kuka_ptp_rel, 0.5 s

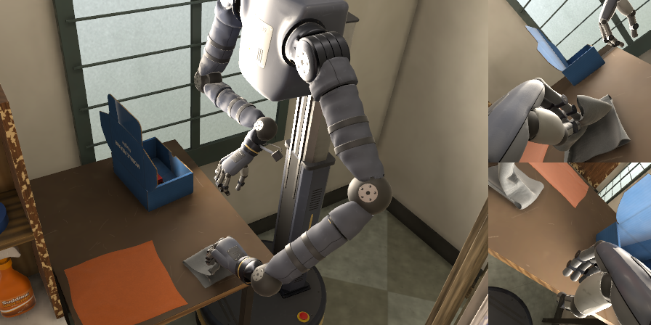R joints 13 16 -103 108 -29 -95 94, 178 28 59, 2 -3 -100, 99 11 2, 26, tips 15 26 125, 21 67 126, 4 67 125, -12 68 122, -27 70 109. L joints -4 54 -35 75 143 -60 -128, 324 278 60, 13 -51 -85, -18 83 -53, 0, tips 17 -39 124, 24 -53 126, 3 -48 125, -13 -47 122, -27 -49 109. Torso joints 889. Base. Camera 711 1093 1086, -37 -70 -61, -90 42 7

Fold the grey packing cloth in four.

R: GRIP(25.7)
L: PTP_REL {A1 2.01, A2 -4.40, A3 0.21, A4 -9.44, A5 -0.71, A6 -5.58, A7 -4.22}
